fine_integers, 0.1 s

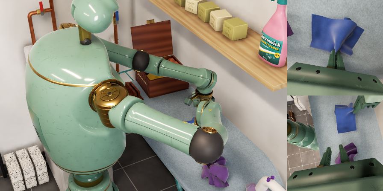R 368 -209 1009, 9 43 -90, 99 4 12, 26. L 497 -40 929, -1 -1 -100, 4 100 -1, 2. Base. Camera -268 -1173 2016, 33 75 -58, 91 -41 -1
36759,-20857,100874,-19490,-20828,-5606,2575,49698,-3986,92857,-656,-31341,192,226,0,0,0

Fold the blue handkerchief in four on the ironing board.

36762,-20863,100871,-19490,-20828,-5608,2575,49717,-4159,92658,-726,-31377,219,0,0,0,0
